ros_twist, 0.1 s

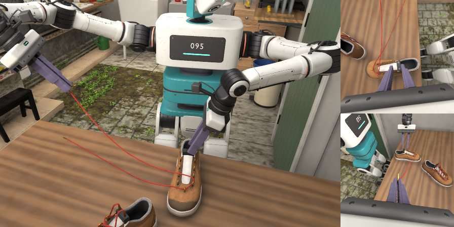R 460 -365 330, -18 58 -79, 98 5 -19, 4. L 447 18 138, -3 -38 -92, -100 -1 3, 28. Base. Camera 1118 31 695, -83 -11 -54, -14 99 1

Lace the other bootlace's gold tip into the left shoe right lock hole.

right_twist: {linear: {x: 0.007, y: 0.026, z: -0.336}, angular: {x: -0.01, y: 0.15, z: 0.01}}
right_gripper: {position: 0.000}
left_twist: {linear: {x: 0.077, y: 0.011, z: 0.013}, angular: {x: 0.53, y: 0.34, z: -0.07}}
left_gripper: {position: 0.028}
cmd_vel: {linear: {x: 0.000, y: 0.000}, angular: {z: 0.00}}
